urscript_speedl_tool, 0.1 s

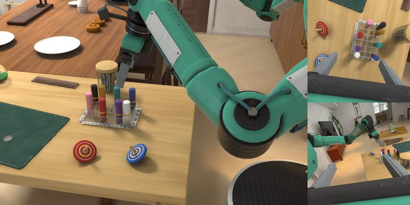R 176 243 1165, -22 7 -97, -97 13 22, 110. L -70 392 748, -28 96 6, 16 -1 99, 99. Camera 564, 1 55 84, 100 -1 0

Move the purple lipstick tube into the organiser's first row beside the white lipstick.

speedl(in_tool([0.000, 0.000, 0.000, 0.00, 0.00, 0.00]), a=5) # right
rq_move(0) # right
speedl(in_tool([-0.084, -0.013, -0.117, -0.03, 0.15, -0.01]), a=5) # left
rq_move(0) # left
